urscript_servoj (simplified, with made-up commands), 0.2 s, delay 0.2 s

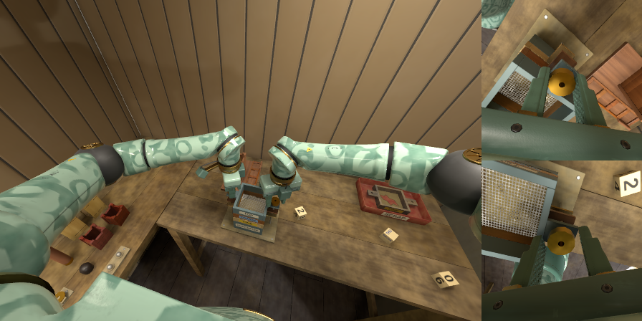R joints 86 6 -110 79 -115 82 21, 446 2 1022, 0 0 -100, 49 -87 0, 40. L joints 64 34 -78 95 -147 106 143, 447 155 1022, 0 -1 -100, 89 46 -1, 28. Torso joints 494. Base. Camera 103 23 1535, 68 19 -71, 28 -96 0
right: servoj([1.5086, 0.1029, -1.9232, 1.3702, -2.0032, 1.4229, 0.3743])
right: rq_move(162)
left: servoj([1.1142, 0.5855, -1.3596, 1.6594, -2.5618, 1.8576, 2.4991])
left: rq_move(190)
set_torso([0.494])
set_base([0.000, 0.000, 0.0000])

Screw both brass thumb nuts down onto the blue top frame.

right: servoj([1.4486, 0.1196, -1.8352, 1.3654, -2.1041, 1.5074, 1.2127])
right: rq_move(189)
left: servoj([1.2311, 0.5993, -1.5211, 1.6635, -2.4183, 1.7261, 1.7220])
left: rq_move(201)
set_base([0.000, 0.000, -0.0004])
